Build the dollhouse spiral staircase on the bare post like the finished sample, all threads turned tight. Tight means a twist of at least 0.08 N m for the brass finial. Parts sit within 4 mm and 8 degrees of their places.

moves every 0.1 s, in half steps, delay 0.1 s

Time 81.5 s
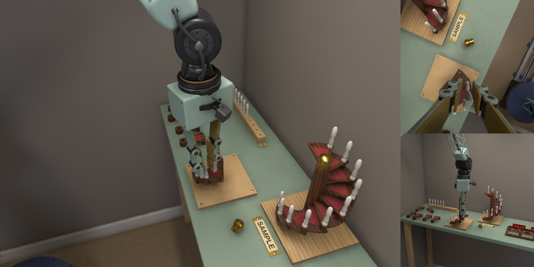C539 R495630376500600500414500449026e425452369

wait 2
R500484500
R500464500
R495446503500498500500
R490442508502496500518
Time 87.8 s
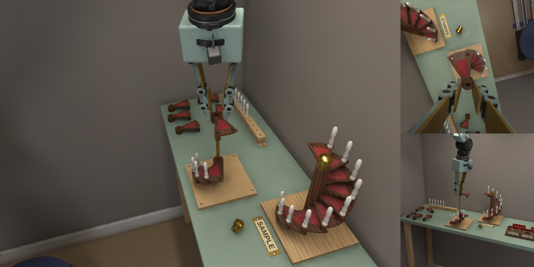C539 R504600394502599513401500516027e414439370

R500508500
R498516500
R500524500
R500524500
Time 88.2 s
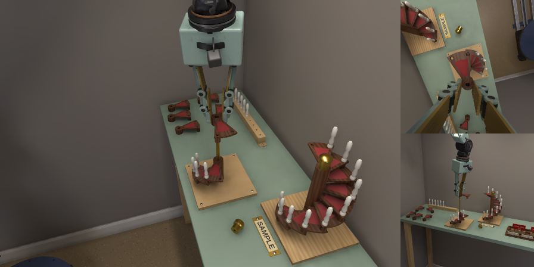C539 R504602394502599513401500516027e415440370

R500520500
R500516500
R500510500
hold
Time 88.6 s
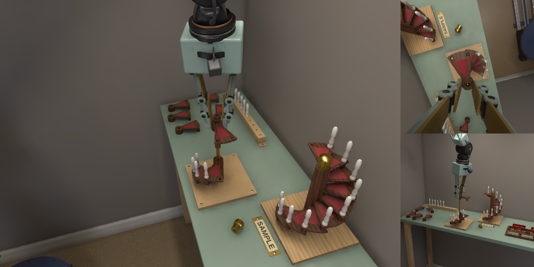C539 R504606394502599513401500516027e417442371

hold
hold
R500510500
R500524500
R500544500
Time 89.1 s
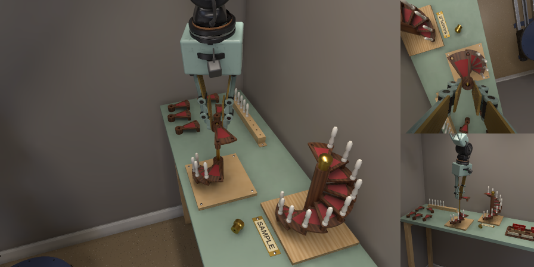C539 R504607394502599513401500516027e417443371

R500560500
R500576500
R500584500
R500580500
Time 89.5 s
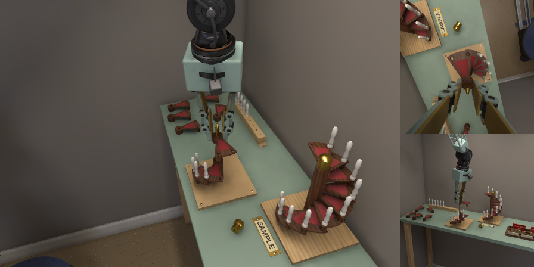C539 R504621394502599513401499515027e425452372

R498564500
R498544500
R498528500500500498517
R500514500
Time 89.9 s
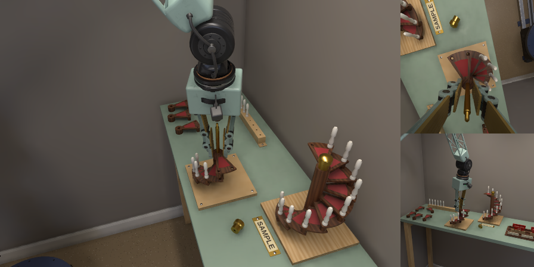C539 R504633394502599513401499516027e429458372

hold
hold
R500500500
hold
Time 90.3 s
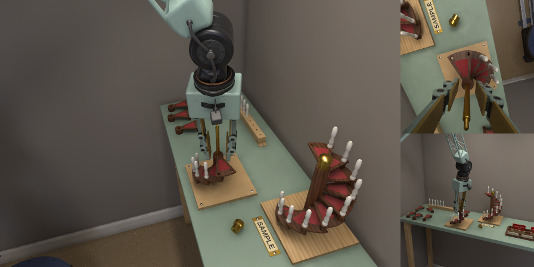C539 R504634394502599514401500516044e430458372

hold
hold
R500482500
R502464502
R503452513500498500500
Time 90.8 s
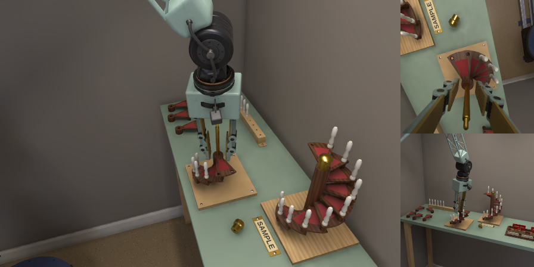C539 R504632394502599514401500516044e428456372

R508456532498496500500
R521468566496490501500
R536478595493484503500
R550490614493482503500
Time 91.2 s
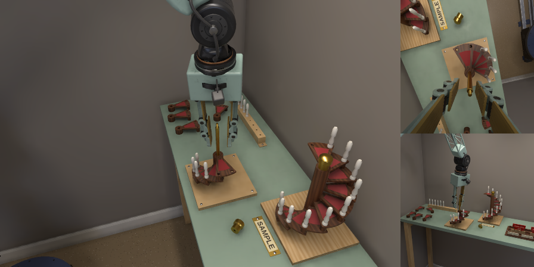C539 R507624403502599512401500511044e426456380

R553500621494480501500
R556502624494478499500
R556504626495478497482
R558508624495480497500
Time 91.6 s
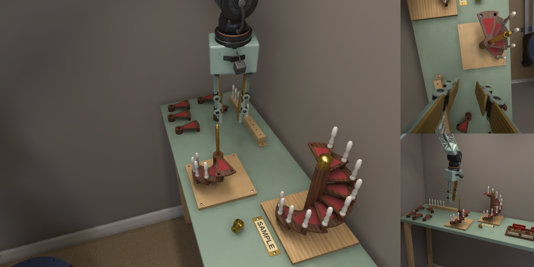C539 R517623425498600507400498498044e430465393

R556508624495480495500
R556514624497480495500
R552520615497480495500
R545530591497484493500
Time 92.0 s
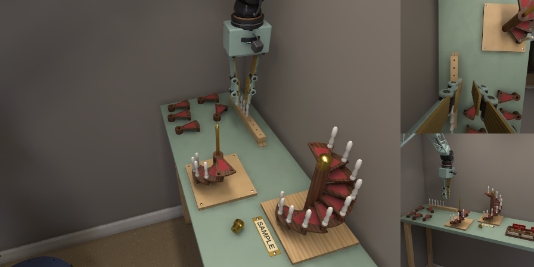C539 R529624450497600502401498483026e435483410

R532540564499490494500
R516542534503494495500
R506540511503498496500
R502526500
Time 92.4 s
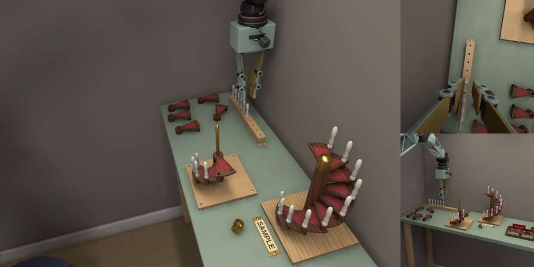C539 R535631465499600499403498475026e438500420

hold
hold
hold
R500514498
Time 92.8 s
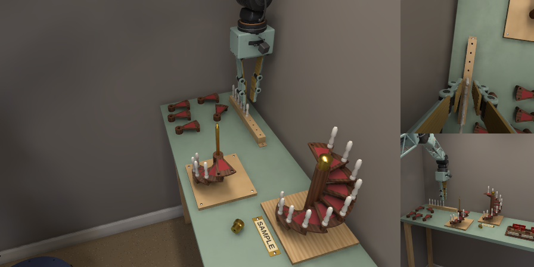C539 R535634465500600499403500475026e438501420

R500526498
R500542498
R500546500
R500542500
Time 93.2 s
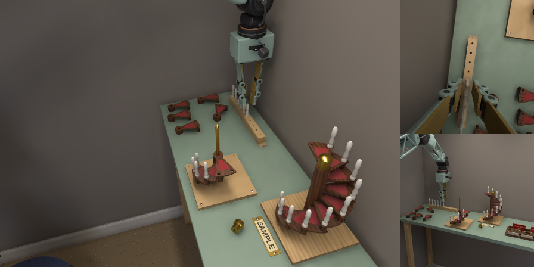C539 R535639465500600500403500475026e439504420

R500532500
R500516500
hold
hold
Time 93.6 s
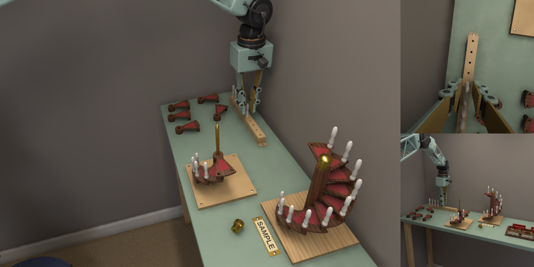C539 R535646465500600500403500475026e440508421

R500500500500500500474
hold
hold
hold
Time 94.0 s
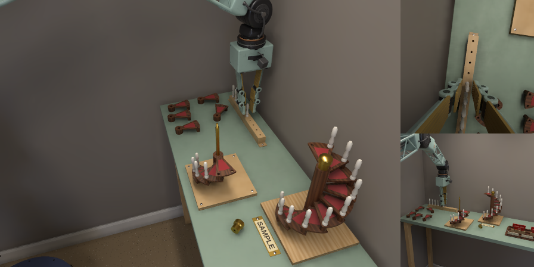C539 R535646465500600500403500475026e440508421

hold
hold
hold
hold
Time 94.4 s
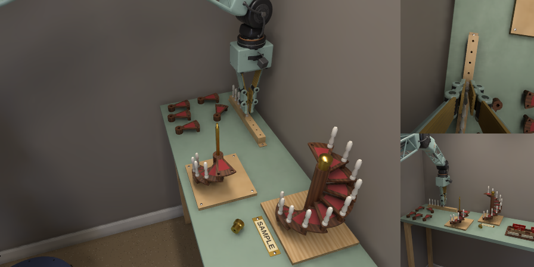C539 R535645465500600500403500475008e440508421

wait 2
R500482500
R500462500
R498438498
R498432491500498500500
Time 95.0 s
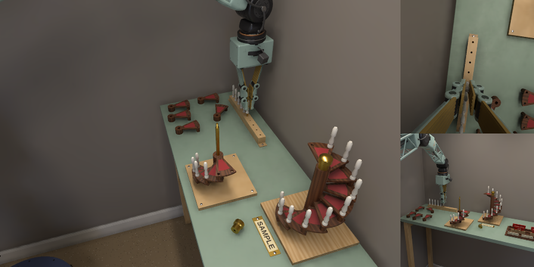C539 R535640465500600500403500475008e439505420

R492436468
R486444440500494502500
R478454408500492502500
R474456387499490504500
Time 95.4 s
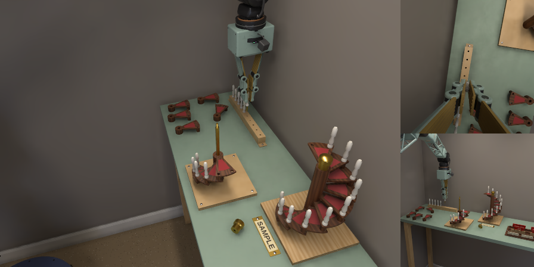C539 R533628456501600500404501472008e436492416

R472460376499490504500
R472464376499490504500
R470466376499490504500
R470466376497490504500
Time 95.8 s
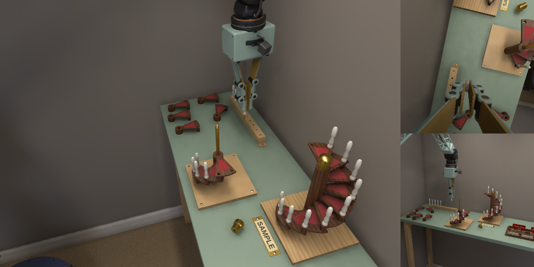C539 R527620431501600501406502465008e433473400

R471470374497488505500
R468472375497488505500
R465474374497490504500
R460476377497490504500
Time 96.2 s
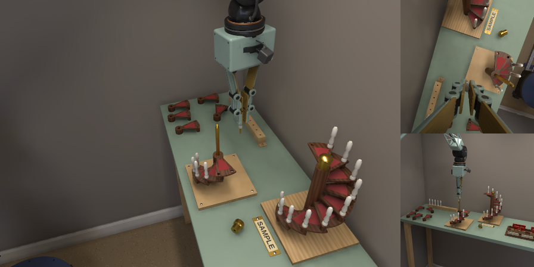C539 R521613404500600502410501457008e429460385

R448484383496490501500
R439496391496490501500
R438508412
R450518435497496504500
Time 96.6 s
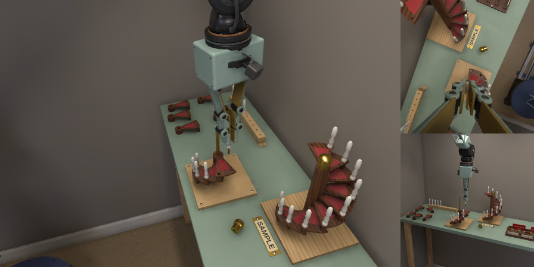C539 R508611379502600502413502451008e421446368

R468530465497496504500
R487534485
R496524497
R500510500498500502500
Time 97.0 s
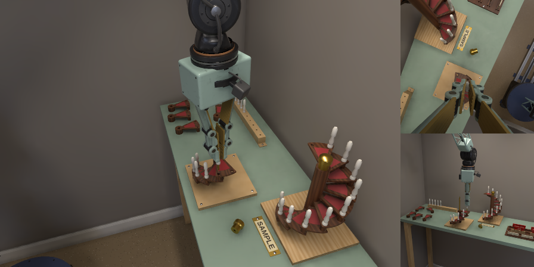C539 R504617374500600501414501449008e421447366

hold
hold
R502510500
R502518500
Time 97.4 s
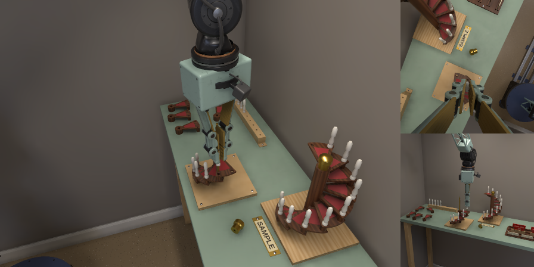C539 R504617374500600500414500449008e422448366

R504524501
R502520498
R502518498
R502518500
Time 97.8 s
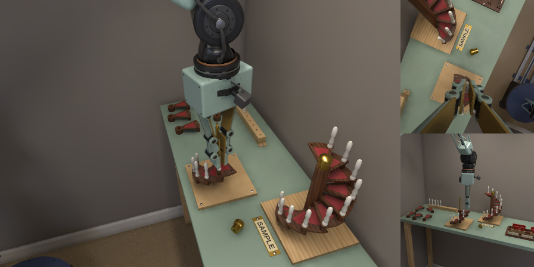C539 R504621374500600500414500449008e424450366

R502520500
R502520500
hold
R500504500
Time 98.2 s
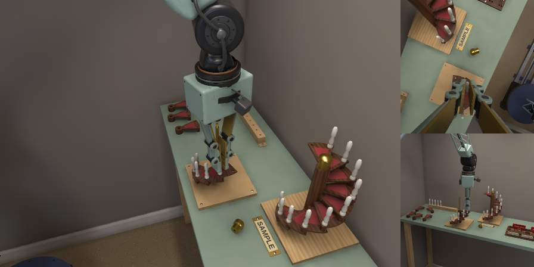C539 R505625374500600500414500449008e426453366

hold
R500500500
R500500500500500500518
R500500500
